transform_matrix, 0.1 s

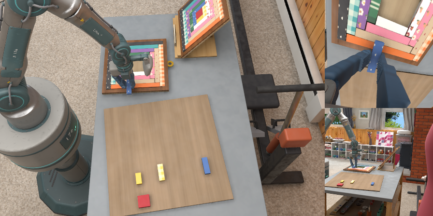R 393 226 63, 7 1 -100, 97 24 7, 20. Base. Camera 693 -458 1163, -12 47 -88, 98 18 -4
matrix: -0.235 0.970 0.068 0.393 0.972 0.235 0.009 0.226 -0.007 0.069 -0.998 0.063; gripper: 0.020
base: 0.000 0.000 0.000

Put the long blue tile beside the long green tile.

matrix: -0.227 0.972 0.066 0.389 0.974 0.226 0.016 0.281 0.001 0.067 -0.998 0.063; gripper: 0.012
